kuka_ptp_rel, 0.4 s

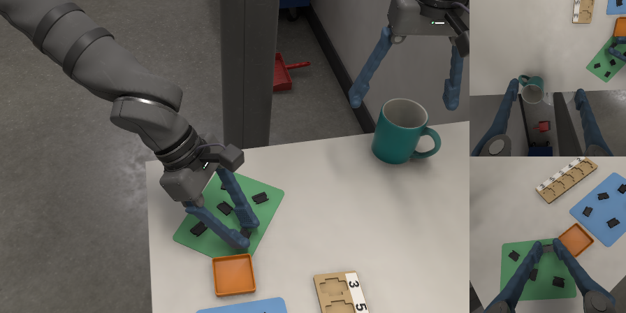R joints 88 36 -116 84 110 -35 172, 642 -113 29, 29 47 -84, 85 -52 0, 23. L joints 83 32 -76 94 128 -125 94, 551 138 189, 0 0 -100, -19 -98 0, 124. Camera 1023 -176 630, -66 9 -74, 14 99 0

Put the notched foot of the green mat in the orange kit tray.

R: PTP_REL {A1 -0.02, A2 -2.46, A3 0.83, A4 -8.98, A5 7.22, A6 -1.88, A7 -3.51}
R: GRIP(21.8)
